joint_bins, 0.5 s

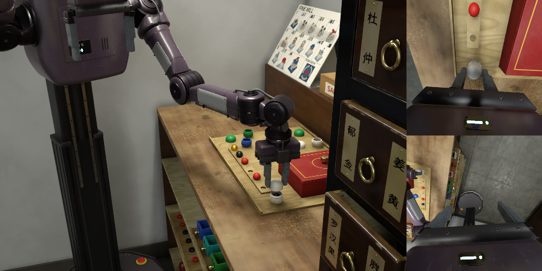R joints 148 9 -136 78 -77 62 141, 523 -126 1341, 0 0 -100, 0 -100 0, 110. L joints 40 3 0 55 23 -95 131, 634 279 933, -1 0 -100, 42 91 -1, 37. Torso joints 852. Base. Camera 1365 -494 1521, -74 54 -39, 60 80 -4

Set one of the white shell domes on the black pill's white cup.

128 128 128 128 128 128 128 255 130 126 132 116 127 140 127 80 128 128 128 128
